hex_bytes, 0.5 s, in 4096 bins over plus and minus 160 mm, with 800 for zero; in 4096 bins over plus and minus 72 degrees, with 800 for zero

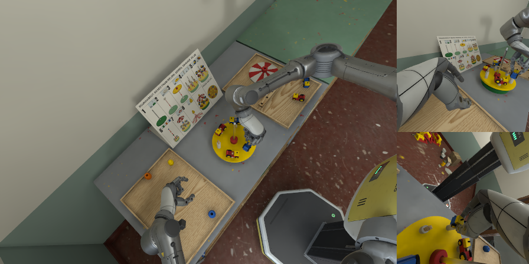R 123 878 384, -15 96 -23, 73 -5 -68, 9, tips 15 32 134, 17 64 135, 7 48 68, -11 47 60. L -144 840 181, 53 75 39, 40 18 -90, 31, tips 13 -18 134, 17 -84 135, 7 -47 80, -11 -44 71. Base. Camera 1013, -11 89 45, 99 13 0

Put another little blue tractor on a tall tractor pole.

8117FB806800800800FFF800800800800800800800800800800800800800800800800800800B22800800800800800800800800800800800800800800800
